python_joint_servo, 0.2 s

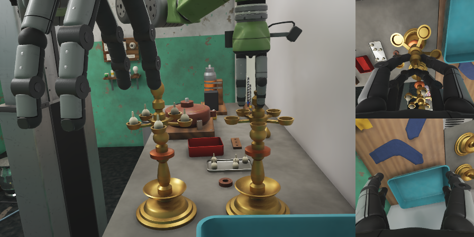R joints 46 -8 93 33 108 162 -28, 386 -514 342, 0 0 -100, 0 100 0, 126, tips 18 -74 147, 18 74 147, -18 74 147, -18 -74 147. L joints -39 12 59 35 130 135 -95, 480 -128 249, 0 -1 -100, 11 -99 1, 16, tips 18 17 144, 18 -14 144, -18 -4 145, -18 5 145. Torso joints 824. Base. Camera 540 -766 391, -31 91 -27, 95 31 -6
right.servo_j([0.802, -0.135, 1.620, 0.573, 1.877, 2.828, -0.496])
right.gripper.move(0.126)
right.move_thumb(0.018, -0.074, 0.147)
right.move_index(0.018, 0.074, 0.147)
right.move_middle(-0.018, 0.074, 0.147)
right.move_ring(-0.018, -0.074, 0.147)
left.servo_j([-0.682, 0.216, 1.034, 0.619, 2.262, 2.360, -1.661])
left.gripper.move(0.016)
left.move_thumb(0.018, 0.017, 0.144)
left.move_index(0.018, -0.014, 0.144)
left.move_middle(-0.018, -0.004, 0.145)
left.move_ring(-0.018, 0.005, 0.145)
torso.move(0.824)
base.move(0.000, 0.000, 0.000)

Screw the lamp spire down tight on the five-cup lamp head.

right.servo_j([0.801, -0.137, 1.622, 0.572, 1.876, 2.829, -0.496])
left.servo_j([-0.681, 0.202, 1.055, 0.597, 2.265, 2.352, -1.771])
left.gripper.move(0.001)
left.move_thumb(0.018, -0.025, 0.114)
left.move_index(0.020, 0.038, 0.097)
left.move_middle(-0.018, 0.048, 0.087)
left.move_ring(-0.018, -0.047, 0.087)
